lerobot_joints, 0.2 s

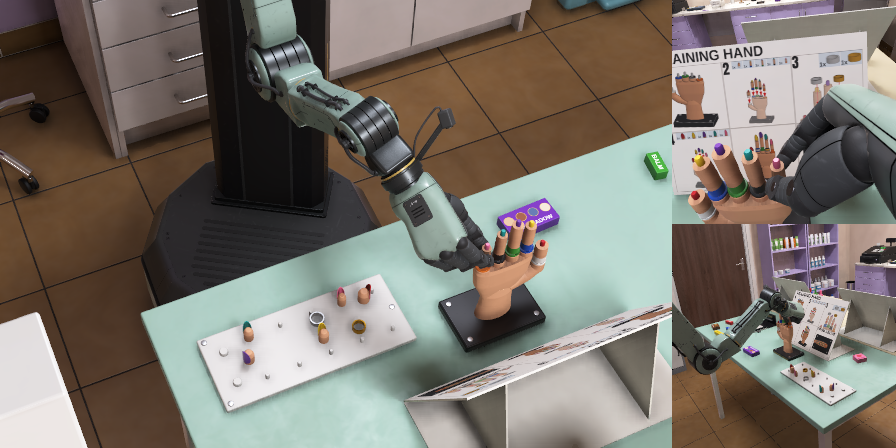R joints -35 19 104 17 -73 37, 545 462 200, -17 62 -77, 97 26 0, 1, tips 20 42 148, 22 70 150, 8 54 76, -13 52 67. Torso joints 669. Base. Camera 1562 367 1562, -60 -8 -79, -14 99 1
{"j1.pos": -35.2, "j2.pos": 18.8, "j3.pos": 103.9, "j4.pos": 16.5, "j5.pos": -73.0, "j6.pos": 36.8, "grip.pos": 1, "thumb_x.pos": 20.1, "thumb_y.pos": 41.8, "thumb_z.pos": 148.2, "index_x.pos": 22.0, "index_y.pos": 70.0, "index_z.pos": 150.0, "middle_x.pos": 8.0, "middle_y.pos": 54.2, "middle_z.pos": 76.1, "ring_x.pos": -13.4, "ring_y.pos": 52.2, "ring_z.pos": 67.5, "t1.pos": 669.1, "forward.pos": 0.0, "left.pos": 0.0, "turn_left.pos": 0.0}

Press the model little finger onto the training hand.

{"j1.pos": -35.2, "j2.pos": 18.7, "j3.pos": 103.7, "j4.pos": 16.5, "j5.pos": -72.7, "j6.pos": 36.7, "grip.pos": 0, "thumb_x.pos": 22.1, "thumb_y.pos": 53.8, "thumb_z.pos": 144.4, "index_x.pos": 23.7, "index_y.pos": 58.2, "index_z.pos": 146.1, "middle_x.pos": 7.9, "middle_y.pos": 53.4, "middle_z.pos": 76.6, "ring_x.pos": -13.4, "ring_y.pos": 52.3, "ring_z.pos": 67.5, "t1.pos": 669.1, "forward.pos": 0.0, "left.pos": 0.0, "turn_left.pos": 0.0}
